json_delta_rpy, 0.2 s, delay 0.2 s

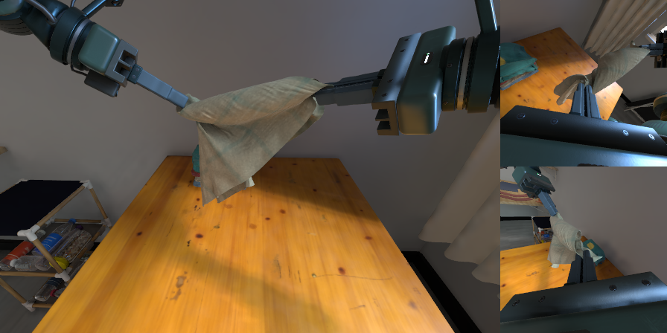R 415 -106 1162, 67 69 -28, 72 -50 48, 2. L 467 118 1142, 26 -76 -60, -86 -47 22, 2. Base. Head 0 32. Camera 119 0 1229, 85 0 -53, 0 -100 0

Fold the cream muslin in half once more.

{"left": {"position": {"x": -0.2, "y": -0.5, "z": 0.0}, "grip": 0.31}}
